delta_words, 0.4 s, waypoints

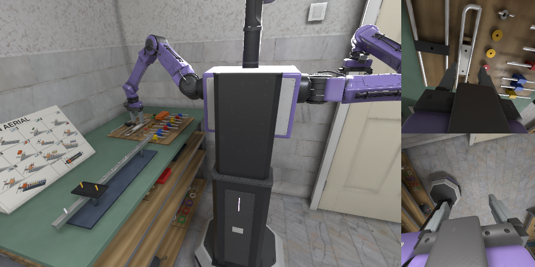R 684 249 897, 0 100 0, 96 0 -28, 94. L -432 461 1146, 1 100 0, 94 -1 -35, 52. Base. Camera 1315, -2 45 89, 100 5 0

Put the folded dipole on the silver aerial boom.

R right 0 L left 10 down 42 away 5 ccw 1 tipleft 1 B500500500
